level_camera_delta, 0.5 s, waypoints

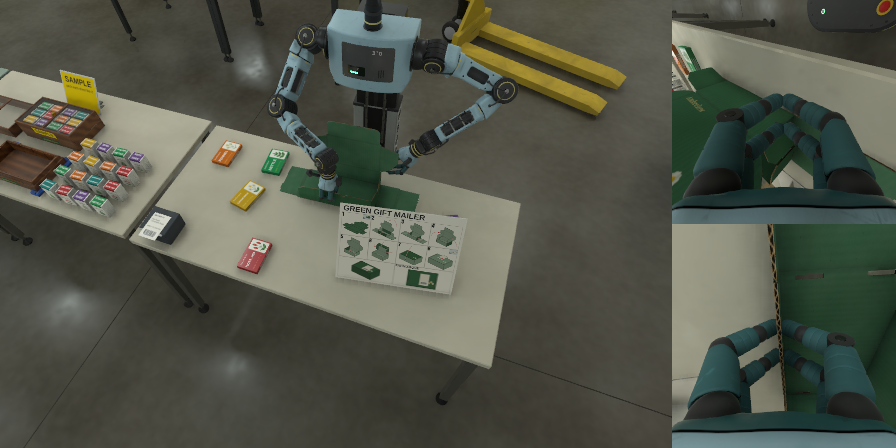R -83 1338 1039, 0 100 0, 35 0 94, 0, tips 19 -10 126, 19 3 125, -19 5 125, -19 -8 127. L 171 1328 1171, -65 76 5, 72 64 -25, 0, tips 19 5 131, 19 -8 131, -19 -7 130, -19 7 131. Base. Camera 2190, -4 83 56, 100 4 0

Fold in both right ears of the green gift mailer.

R500509502501500500500t500512495i500483490m500482489r500523486 L580508420530468505501t500498498i500504498m500503498r500497499 B500500500
